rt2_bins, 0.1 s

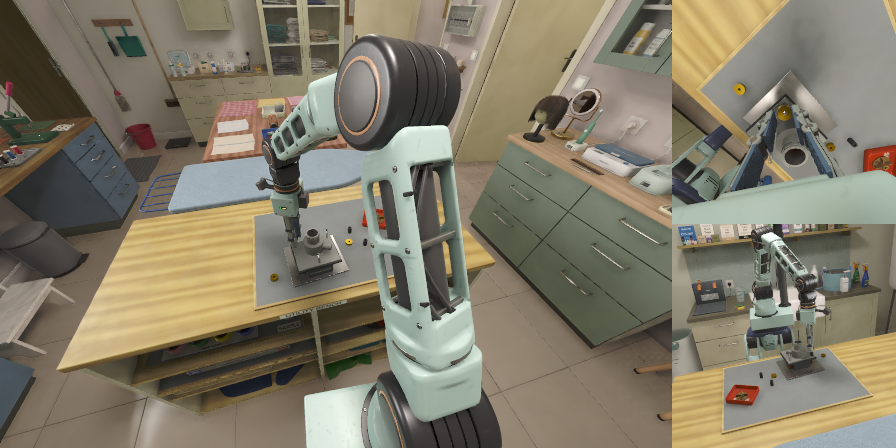R 510 170 121, 0 1 -100, 96 -29 0, 28. Base. Camera 1 123 649, 71 -11 -69, -16 -99 0

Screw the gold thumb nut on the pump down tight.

0 131 128 128 128 128 128 203 128 128 128
